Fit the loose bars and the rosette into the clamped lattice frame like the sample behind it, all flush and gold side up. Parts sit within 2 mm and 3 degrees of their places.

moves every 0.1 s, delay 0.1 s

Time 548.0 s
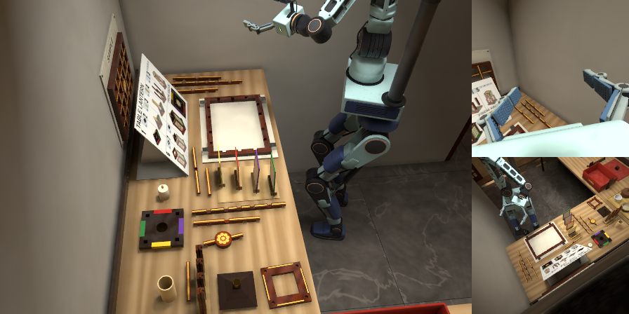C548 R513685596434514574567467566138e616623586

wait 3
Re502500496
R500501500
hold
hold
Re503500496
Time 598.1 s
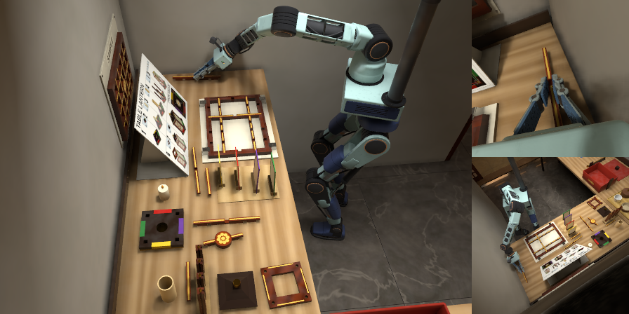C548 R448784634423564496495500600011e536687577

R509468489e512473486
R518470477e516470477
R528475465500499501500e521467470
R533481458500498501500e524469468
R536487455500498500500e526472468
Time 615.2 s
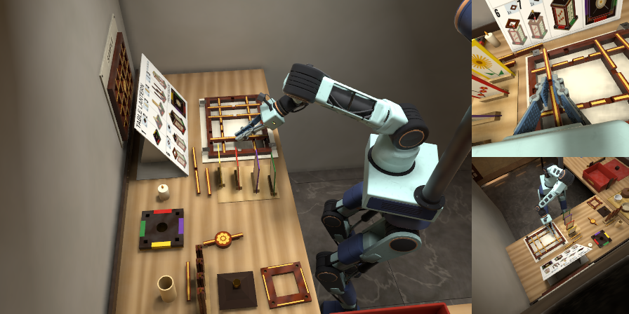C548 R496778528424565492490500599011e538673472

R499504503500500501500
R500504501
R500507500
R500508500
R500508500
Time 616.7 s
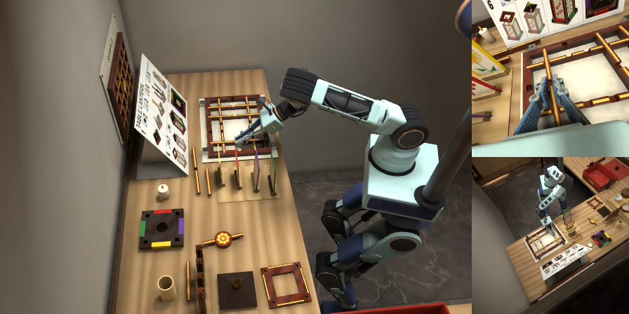C548 R496785529423564492489500599011e536679475

R499502500
hold
hold
R500500500500500500500
hold
hold
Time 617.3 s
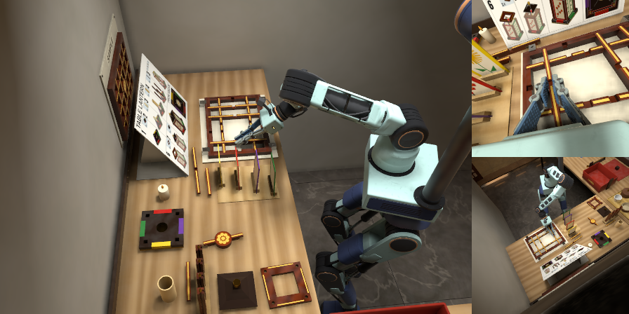C548 R496785529423564492489500599011e536679475

hold
R500500500500500500519
hold
hold
hold
hold
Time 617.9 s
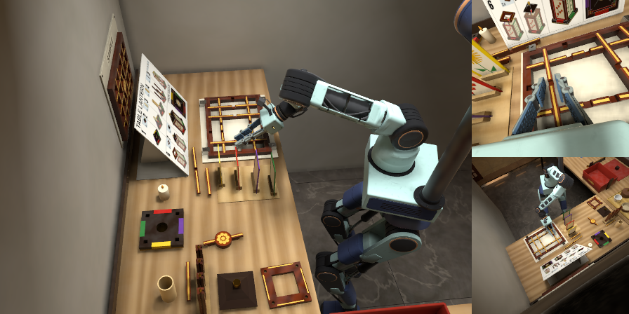C548 R496785529423564492489500599030e536679475

hold
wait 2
R500492500500500499493
R498482500500501499500
R492470497500506500500e513472478
R484461494501513500500e522462462
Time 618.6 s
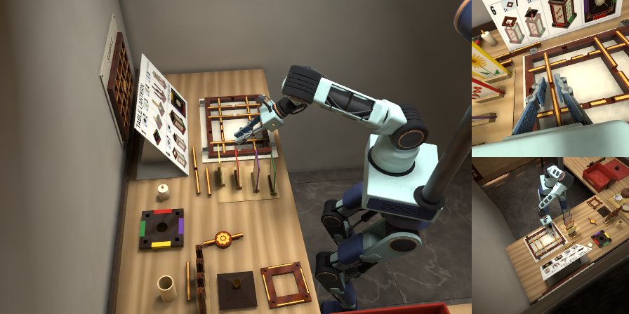C548 R495780529424564493491500600024e537675473

R475462488501519499500e529460450
R468469484500523499500e532467446
R466477483500525500500e530479448
R466481482501526500500
R468486481501526499500e521497457
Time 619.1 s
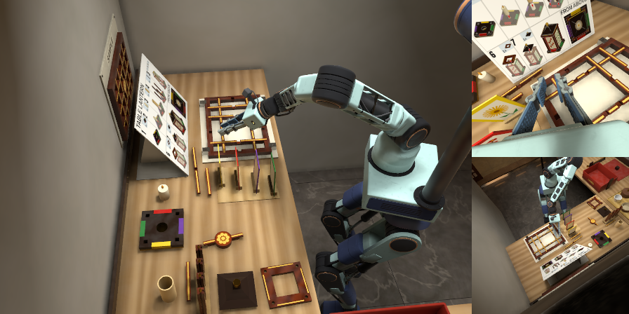C548 R480762522427565523531500595024e552658449

R470489479500526500500e515505461
R471491477500526500500e509509469
R473494476501526500500e503508484
R476497476501526500500e495507498
R478500474501526500500e487511506
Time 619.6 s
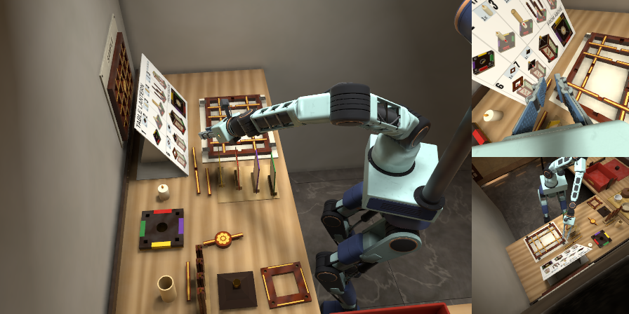C548 R464756509447565555572500569024e559658432

R483507470500525500500e480519507
R485512467501525500500e475528507
R491520467501524500500e471536509
R494527470500522500500e471542511
R497531478500515500500e475539511
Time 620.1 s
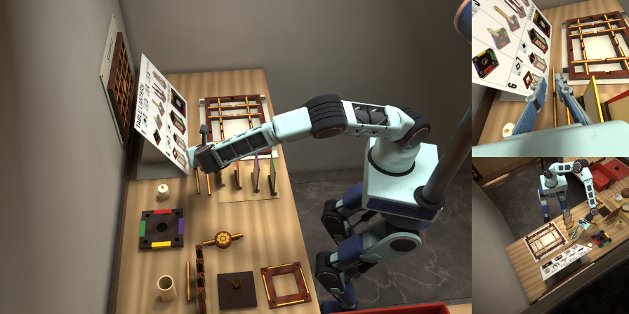C548 R456763492478565573596500528024e547671436

R500531487500509500500e482531510
R501523495e489519507
R500514499500501500500
R500506499
hold
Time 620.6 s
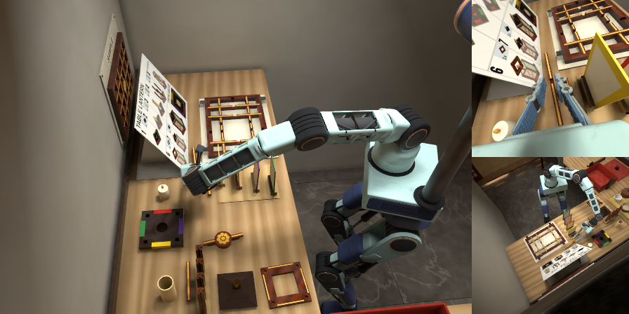C548 R455775487488564576599500516023e539686441

R499500500
hold
R500501501
R501505501
R502509500
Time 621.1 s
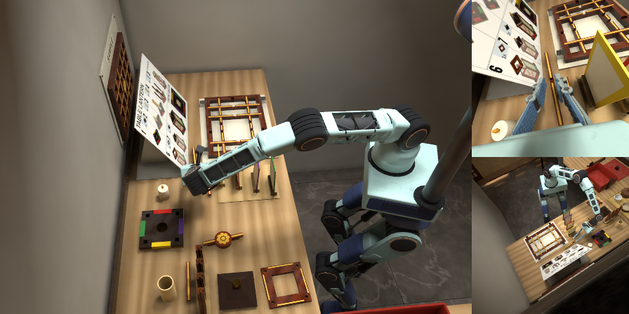C548 R455776487488564576599500516024e539686441

R501510500500499500500
R500509500
R501508500
R500508500
R500509500
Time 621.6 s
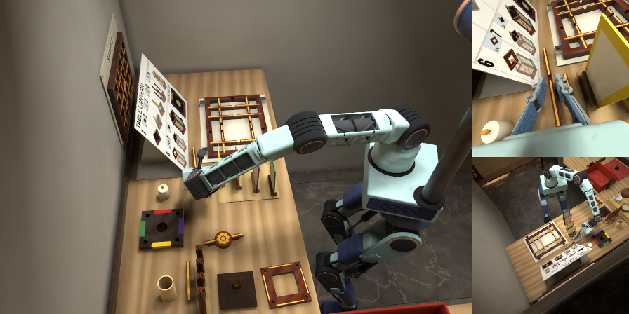C548 R456781487487564575599500517024e538689440

R500510500
R500509500e497504505
R500506500e497502507
R500504500
hold
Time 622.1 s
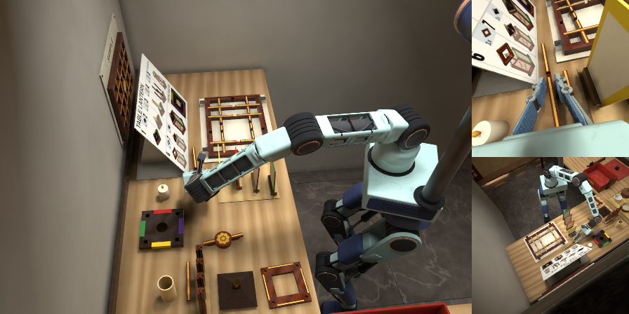C548 R456785487487564575599500517024e537691442

R500501500
R500500500500500500477
hold
R500500500
hold
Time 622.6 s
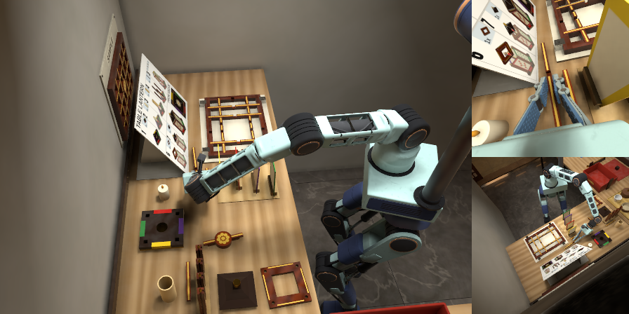C548 R456785487487564576599500517012e537692442

hold
hold
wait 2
R500492500
R500482501
R500466503499496500500
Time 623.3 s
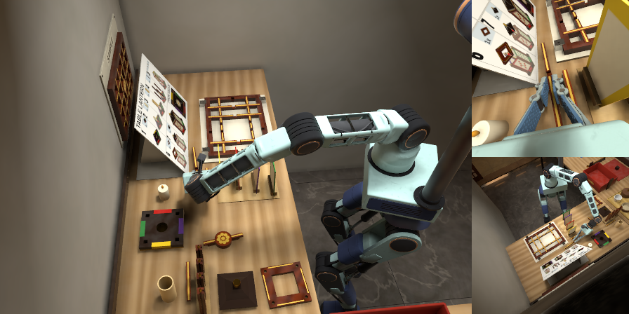C548 R456785487487564576599500517011e537691442

R500455507498492500500
R501450514496488499500
R502451523496484498500
R503456532496481499500
R504463537497480499500
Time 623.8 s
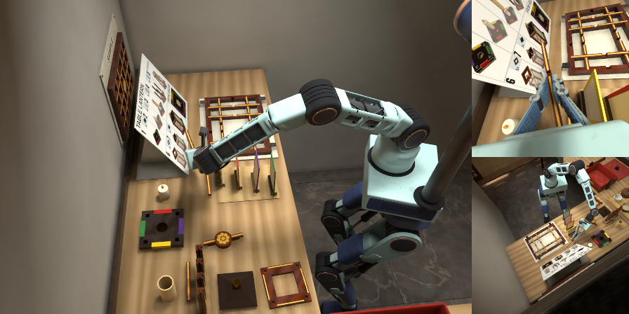C548 R456761493474568569594500535011e547665448

R506469540497479498500e530459530
R508474542498477498500
R511481542498476499500
R513488541498476500500
R516495539499476501500
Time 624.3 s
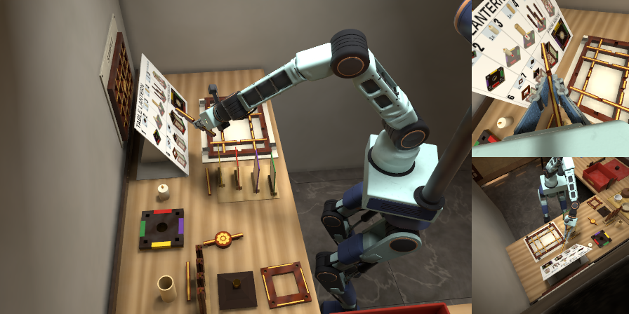C548 R460746513453572552574500567011e563643466

R519502536500476501500
R523509532500476501500
R527514528500477502500
R531519523500478503500
R533523519501478504500e487512522
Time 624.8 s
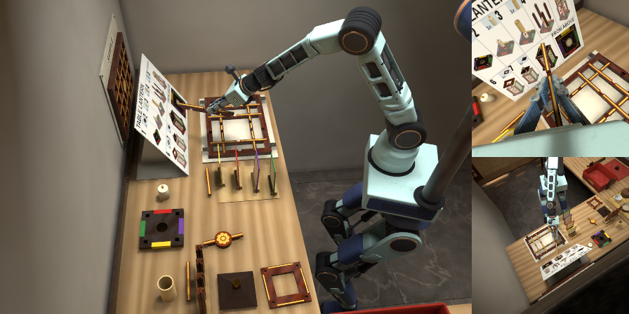C548 R472748535433571523532500595011e569639480

R537527516501480505500e485516528
R538529513500481505500e485520535
R538533510499484504500e485524537
R534536507499488503500
R524534504500494502500
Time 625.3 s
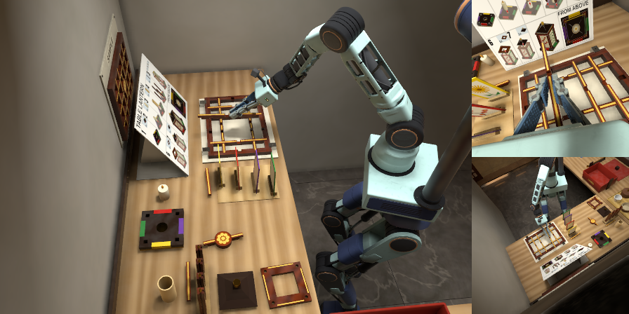C548 R493764544425566496495500600011e562648497

R514530502
R505522500
R501514500
R500506500
hold
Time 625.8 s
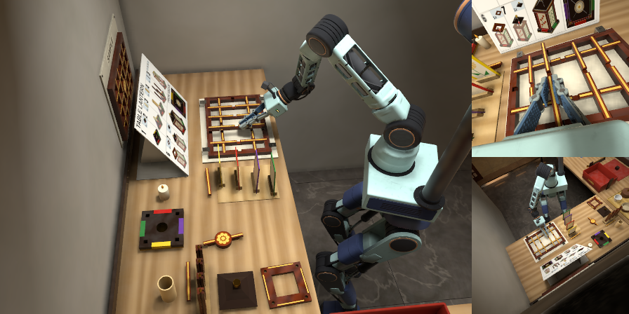C548 R500778545424564492490500599011e557658506

hold
R501502501
R501504502501500500500
R501504501
R500505500
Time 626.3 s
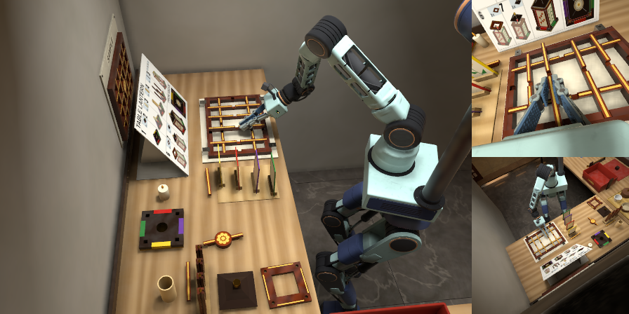C548 R500780545424564493490499599011e556659507

R500507500
R500508500
R500508500
R500506500
R499504500
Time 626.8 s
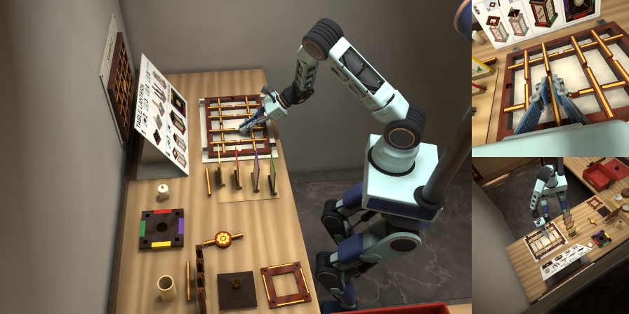C548 R500783545424564493490499599011e555662508

R498504500
R500503500
R502503501500501499500
R502505501
R500506500
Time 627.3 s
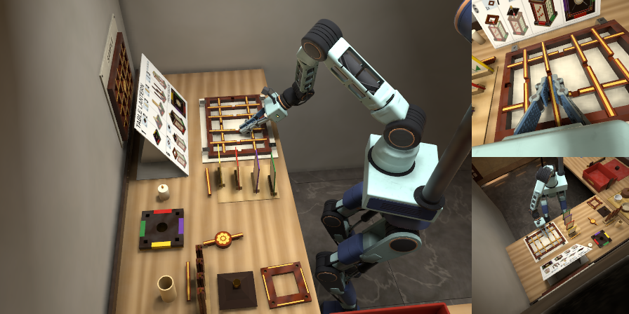C548 R501784545424564493490499599011e554663509

R499506500
hold
R499504500
R499502500
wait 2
R500500500500500500500
hold
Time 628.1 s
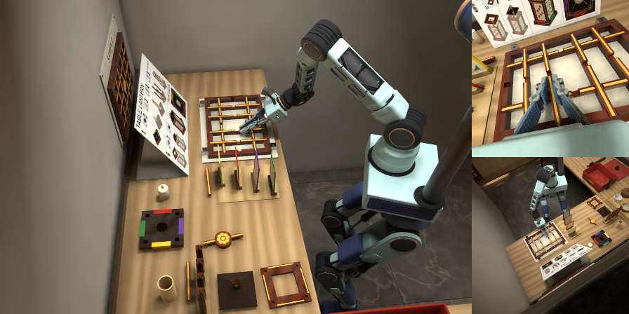C548 R501785545424564493490499600011e554664509

hold
hold
R500500500500500500519
hold
hold
hold
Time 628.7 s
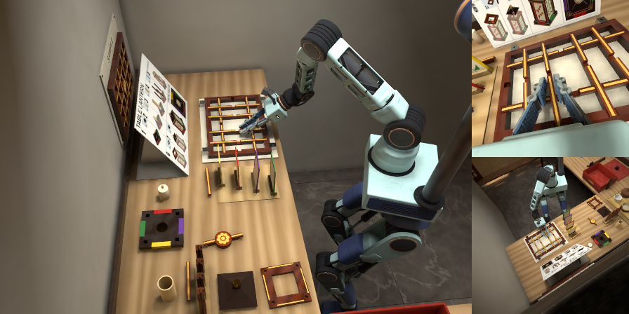C548 R501785545424564493490499600026e554663509

hold
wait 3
R499493500500500499500
R499483500
R498467495
R496455489
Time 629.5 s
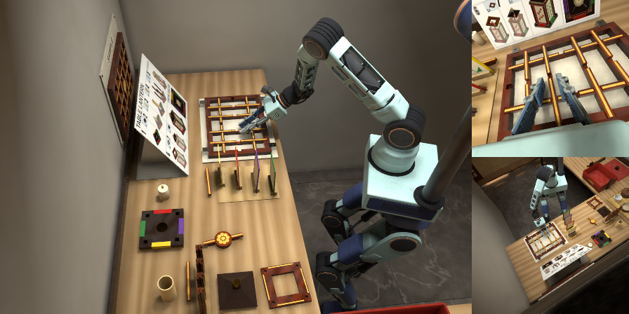C548 R500781545424565493490499600030e555660507

R492452476500499500500
R489457465
R486464456500498500500
R485470450500497500500
R485477447499497500500e522480469
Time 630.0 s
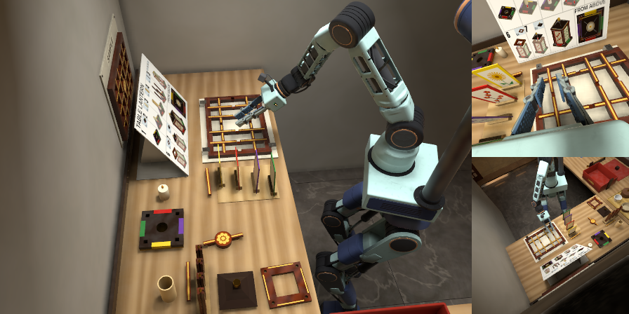C548 R496758530424565492489499599030e570640491

R484482445499497500500e519484472
R484485443500497500500e518487476
R486488443500497500500
R488493442500496500500
R489496441500496500500
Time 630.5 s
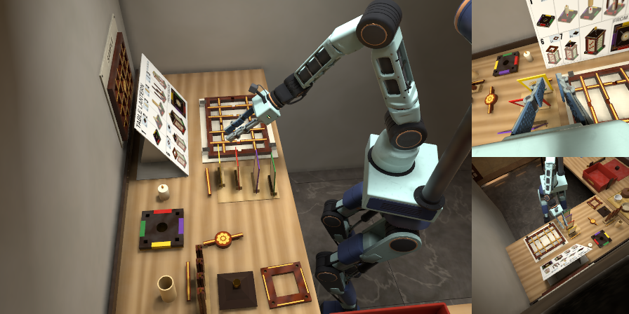C548 R487748499425565488484499599030e581632477

R492500441499496500500
R497505441499496500500
R501509442500496500500
R504512443500497500500
R507514444500497500500
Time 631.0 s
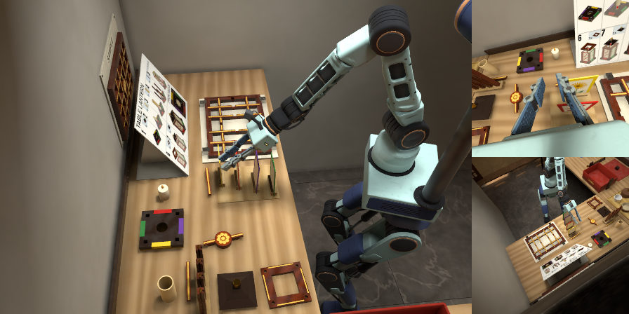C548 R484749466426565483477500597030e583631466

R509517445500497500500
R510518449e496512456
R510521452500499501500e499517442
R510524457e504524432
R509526464500499500500e510532425
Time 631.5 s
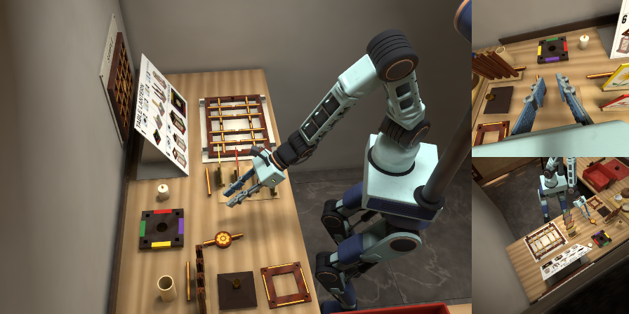C548 R489758437426565480473500596030e581636444

R507525472e511537431
R505526481e509540442
R502523490e505535458
R501516496e502524475
R501508500
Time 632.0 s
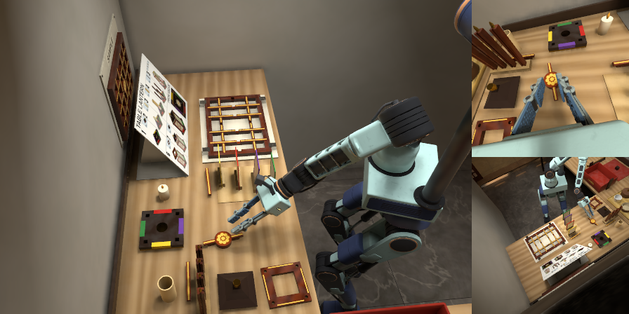C548 R492772423427565479472500596030e585655411

hold
hold
R500509501e502516486
R500517501500501501500e505533472
R500520499e507540470
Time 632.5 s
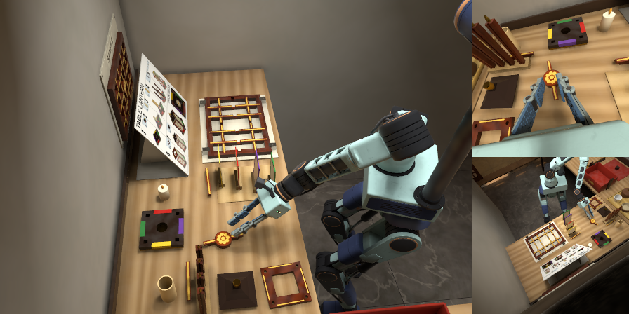C548 R492776423427565479472500596030e585661406

R500519500e508541472
R500515500e508534478
R500511501e506525485
R500507501e503516492
Re503509495
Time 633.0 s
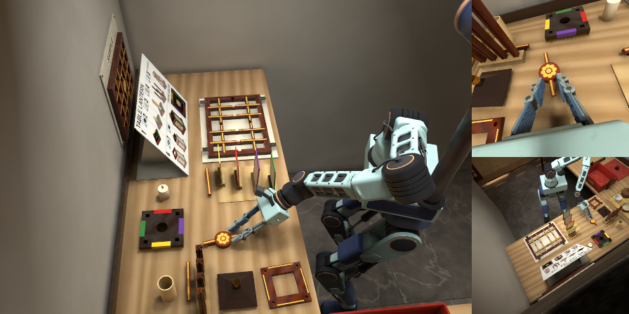C548 R492785423426564479473500596030e589680393

R500501500
hold
hold
R500500500500500500470
hold
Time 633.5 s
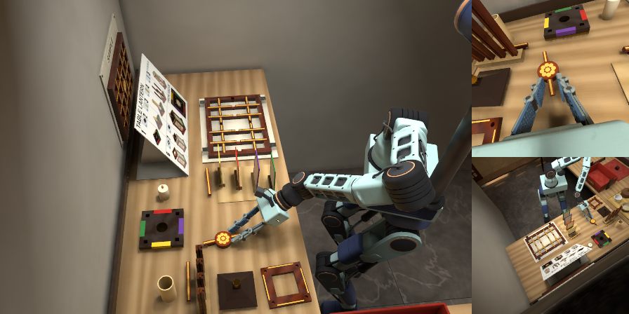C548 R492786423426564479473500596030e589682392

hold
hold
hold
hold
hold
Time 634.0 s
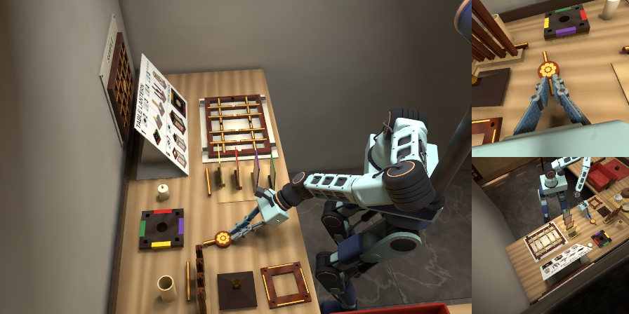C548 R492786423426564479473500596011e589682392

hold
R500492500
R500481501
R500467506
R499455513
R498453525500501499500e503451530
